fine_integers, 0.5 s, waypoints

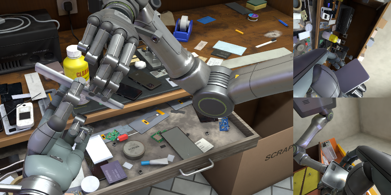R 595 -22 421, 15 78 -61, -54 58 60, 67, tips 18 12 148, 28 98 149, 7 98 149, -12 51 67, -26 50 60. L 627 0 429, -15 -77 62, -54 59 60, 90, tips 18 -2 148, 29 -109 149, 8 -109 149, -12 -47 79, -26 -47 70. Camera 368 378 749, 26 -75 -60, -94 -34 2
59513,-2181,42058,-6356,24425,11158,6742,1819,1237,14839,2774,9751,14906,699,9768,14926,-1216,5078,6676,-2605,4966,6025,62657,22,42862,8215,-3885,4744,8960,1826,-194,14781,2851,-10925,14903,783,-10944,14914,-1196,-4747,7865,-2580,-4685,7049

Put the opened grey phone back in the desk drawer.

59508,-2182,42080,-6358,24415,11159,5290,2107,5650,13819,2609,7405,14525,651,7435,14324,-1242,5111,6667,-2557,4965,6012,63214,2926,40535,8215,-3884,4744,8925,1837,-143,14779,2860,-10977,14925,788,-10962,14913,-1200,-4746,7886,-2554,-4688,7055
